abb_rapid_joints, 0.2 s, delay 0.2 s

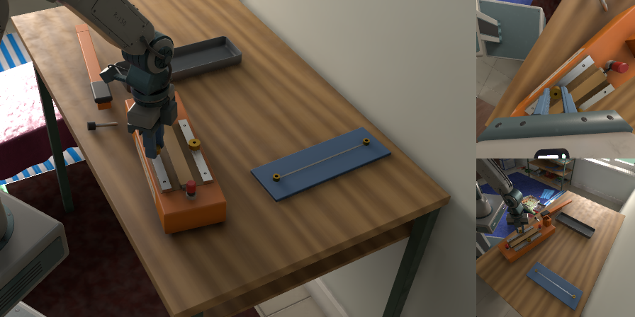R joints 59 18 37 130 -19 37 -110, 390 -172 92, 0 0 -100, 98 21 0, 22. Torso joints 451. Base. Camera -327 -757 909, 64 36 -68, 52 -86 4
MoveAbsJ [59.1,17.9,37.3,129.8,-18.7,36.9,-110.2], vmax, fine, tool0;
g_MoveTo 22.2;
Set_torso [450.9];
Set_base [0.0,0.0,0.0];

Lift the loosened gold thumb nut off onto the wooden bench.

MoveAbsJ [59.6,16.6,37.8,129.6,-17.2,37.8,-110.3], vmax, fine, tool0;
g_MoveTo 0.1;
